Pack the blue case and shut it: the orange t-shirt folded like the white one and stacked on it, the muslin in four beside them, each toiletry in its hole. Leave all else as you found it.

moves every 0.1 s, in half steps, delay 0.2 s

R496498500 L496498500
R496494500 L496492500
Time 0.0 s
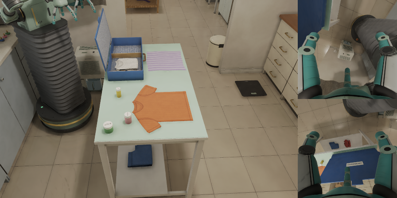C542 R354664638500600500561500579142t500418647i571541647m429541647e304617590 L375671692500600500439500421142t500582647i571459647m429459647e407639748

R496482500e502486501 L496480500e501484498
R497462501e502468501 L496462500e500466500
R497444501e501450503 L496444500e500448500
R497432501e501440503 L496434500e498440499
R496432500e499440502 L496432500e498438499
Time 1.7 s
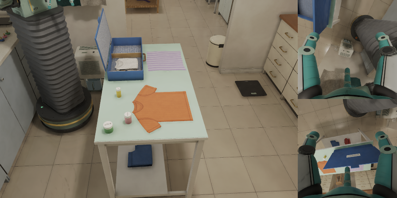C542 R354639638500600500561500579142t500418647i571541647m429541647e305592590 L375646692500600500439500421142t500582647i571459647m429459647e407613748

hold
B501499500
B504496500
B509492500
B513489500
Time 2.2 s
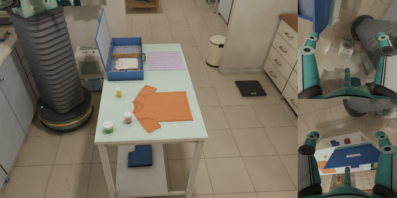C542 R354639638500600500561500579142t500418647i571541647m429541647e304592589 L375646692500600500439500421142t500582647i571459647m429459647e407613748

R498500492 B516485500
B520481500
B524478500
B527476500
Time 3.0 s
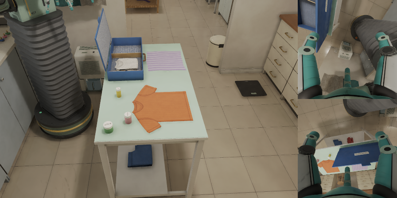C542 R357639617500600500561500579142t500418647i571541647m429541647e308592568 L379646671500600500439500421142t500582647i571459647m429459647e411613726

B542461500
B545459500
B547457500
B550455500
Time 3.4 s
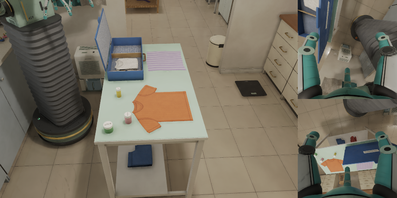C542 R361639595500600500561500579142t500418647i571541647m429541647e312592546 L382646648500600500439500421142t500582647i571459647m429459647e414613704

B551453500
B553451500
R497498498 B554450500
B556449500
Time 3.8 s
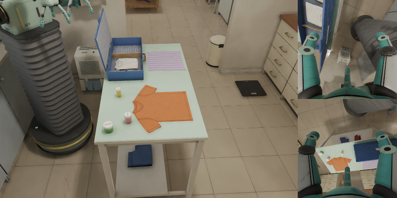C542 R366639567500600500561500579142t500418647i571541647m429541647e317592519 L387646621500600500439500421142t500582647i571459647m429459647e419613677

B556449500
B557448500
B557448500
B557448500
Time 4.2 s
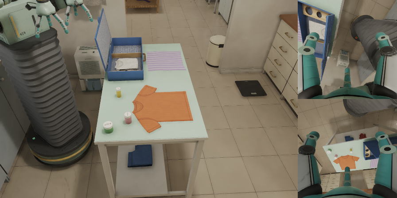C542 R371639536500600500561500579142t500418647i571541647m429541647e322592488 L392646590500600500439500421142t500582647i571459647m429459647e424613646

B557448500
B557448500
B556449500
L496498500 B554450500
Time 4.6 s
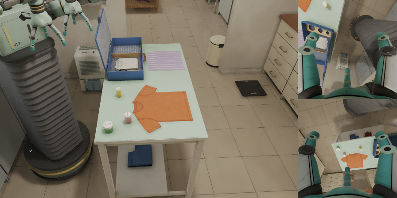C542 R377639504500600500561500579142t500418647i571541647m429541647e327591456 L398646558500600500439500421142t500582647i571459647m429459647e430613614

B553451500
B552453500
B550454500
B548456500
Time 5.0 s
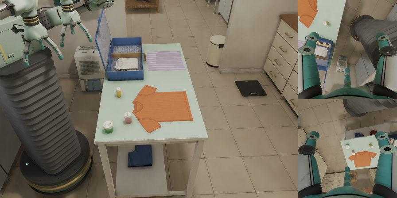C542 R382639473500600500561500579142t500418647i571541647m429541647e333591425 L403646527500600500439500421142t500582647i571459647m429459647e435613583

B546458500
B543461500
B540463500
B538465500
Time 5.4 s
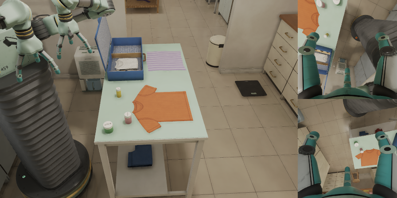C542 R387639445500600500561500579142t500418647i571541647m429541647e337591397 L408646499500600500439500421142t500582647i571459647m429459647e440613555

B535468500
B531471500
B528475500
B525478500
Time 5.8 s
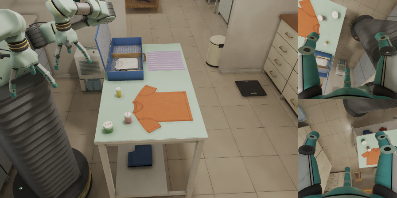C542 R390639424500600500561500579142t500418647i571541647m429541647e341591376 L411646478500600500439500421142t500582647i571459647m429459647e443613534

B521481500
B517484500
B513488500
B510491500
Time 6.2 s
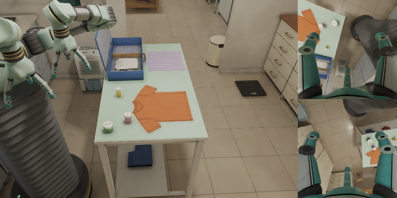C542 R393639409500600500561500579142t500418647i571541647m429541647e343591361 L414646463500600500439500421142t500582647i571459647m429459647e446613520

B506495500
hold
hold
hold
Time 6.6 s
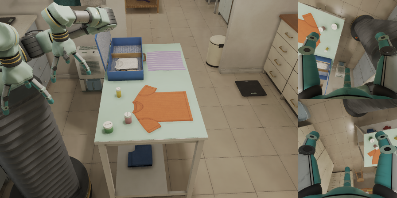C542 R394639403500600500561500579142t500418647i571541647m429541647e344591355 L415646457500600500439500421142t500582647i571459647m429459647e447613514

hold
hold
hold
hold
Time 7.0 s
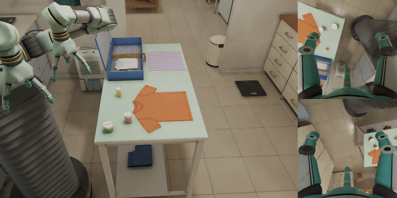C542 R394639405500600500561500579142t500418647i571541647m429541647e344591356 L415646458500600500439500421142t500582647i571459647m429459647e447613514

hold
hold
hold
B501499502
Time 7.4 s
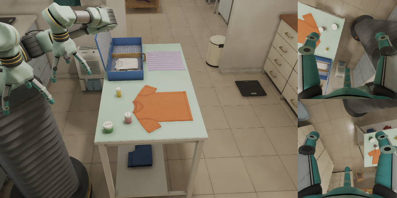C542 R394639404500600500561500579142t500418647i571541647m429541647e344592355 L415646457500600500439500421142t500582647i571459647m429459647e447613514

B504495507
B508490514
B512486522
L496498491 B515481529
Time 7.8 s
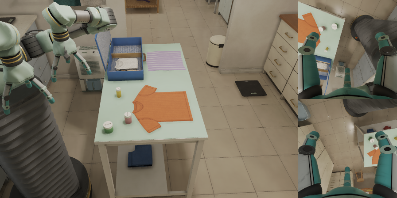C542 R394639404500600500561500579142t500418647i571541647m429541647e345591355 L415646458500600500439499421142t500582647i571459647m429459647e447613514

B519477535
B523473542
B527469548
B530465554
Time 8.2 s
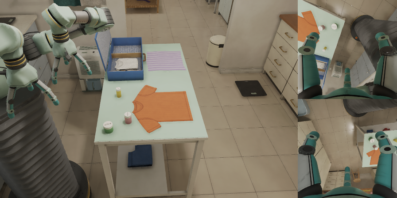C542 R399639400500600500554500584142t500418647i571541647m429541647e354592347 L415646455500600500446500416142t500582647i571459647m429459647e443613513

B533463559
B536460564
B539456569
B541454574
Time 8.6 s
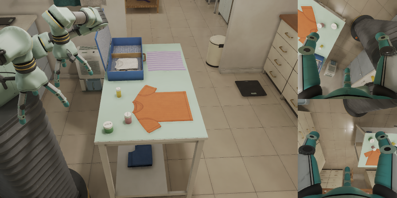C542 R410639395500600500541500591142t500418647i571541647m429541647e373592336 L417646452500600500459500409142t500582647i571459647m429459647e435613513

B543452577
B545450580
R498498499 B547448583
B549447585
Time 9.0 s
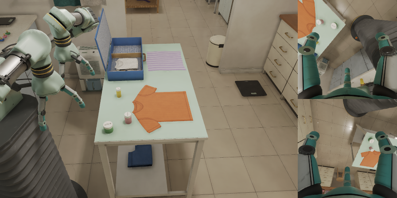C542 R425639390500600500520500598142t500418647i571541647m429541647e402592325 L420646447500600500480500402142t500582647i571459647m429459647e425613512

B550446586
B550446587
B550446587
B550446587
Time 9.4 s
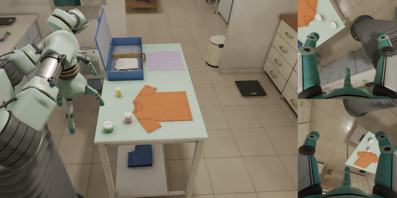C542 R444639388500600500496500600142t500418647i571541647m429541647e437592319 L425646443500600500504500400142t500582647i571459647m429459647e413613506

B549446587
B548447585
B547449583
B546450580
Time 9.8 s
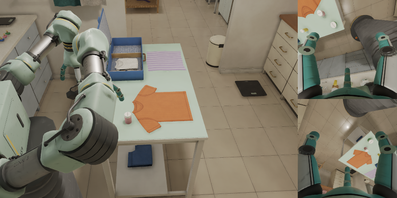C542 R463639391500600500471500596142t500418647i571541647m429541647e474592323 L431646439500600500530500404142t500582647i571459647m429459647e403613498

B544452577
B542454574
B539456570
B536459565
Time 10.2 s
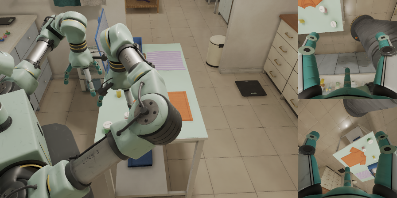C542 R480639399500600500449500586142t500418647i571541647m429541647e506592335 L437646438500600500551500414142t500582647i571459647m429459647e397613489

B533462559
B530465554
B527469549
B523473543
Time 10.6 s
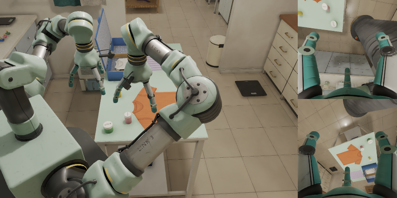C542 R492639408500600500433500574142t500418647i571541647m429541647e530591351 L442646438500600500567500426142t500582647i571459647m429459647e393613480

B520477536
B516481529
B512485522
B508490515
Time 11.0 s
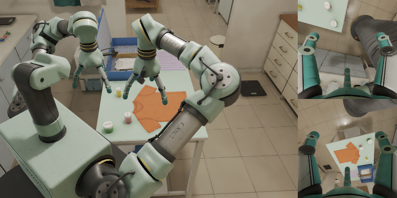C542 R498639415500600500424500565142t500418647i571541647m429541647e544591363 L446646439500600500576500435142t500582647i571459647m429459647e391613473

B504495508
B503497503
B506493500
B512486500
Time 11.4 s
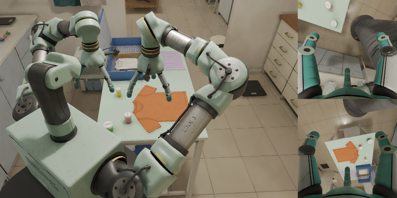C542 R501639418500600500421500561142t500418647i571541647m429541647e549591368 L447646439500600500579500439142t500582647i571459647m429459647e391613471

B518478500
B525471500
B531465499
B536459499
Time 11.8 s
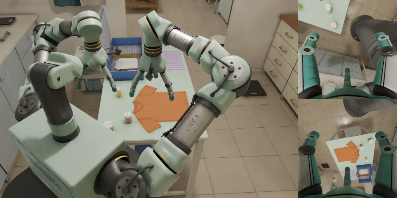C542 R505638418501600500421501561142t500418647i571541647m429541647e556592368 L451646439501600500579499439142t500582647i571459647m429459647e398613471

B540454500
B543451500
B545449500
B546447500
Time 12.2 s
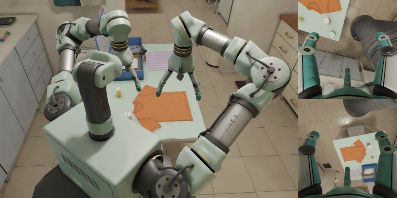C542 R530639419500600500421500562142t500418647i571541647m429541647e578592369 L476646441500600500579500438142t500582647i571459647m429459647e421613473

B546446500
B546447499
B544449499
B541452500
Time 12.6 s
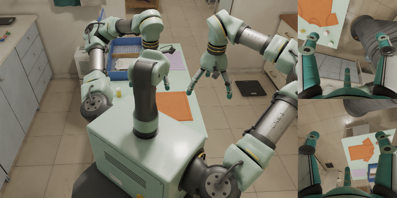C542 R558639421500600500421500561142t500418647i571541647m429541647e607592371 L505646442500600500579500439142t500582647i571459647m429459647e449613474

B538456500
B534461500
B529467500
B523474500
